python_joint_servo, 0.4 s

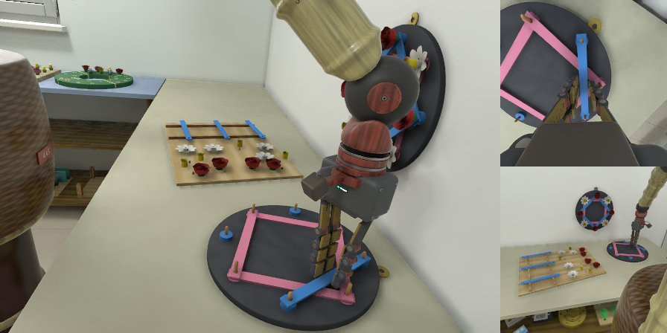R joints 24 61 19 52 0 48 -51, 730 -313 822, 0 0 -100, 45 -89 0, 22. Torso joints 313. Base. Camera 513 -656 1161, 18 89 -42, 98 -15 10
arm.servo_j([0.421, 1.071, 0.324, 0.905, -0.001, 0.835, -0.886])
arm.gripper.move(0.022)
torso.move(0.313)
base.move(0.000, 0.000, 0.000)

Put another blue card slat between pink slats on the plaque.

arm.servo_j([0.382, 0.951, 0.359, 1.006, 0.000, 0.817, -0.904])
arm.gripper.move(0.027)
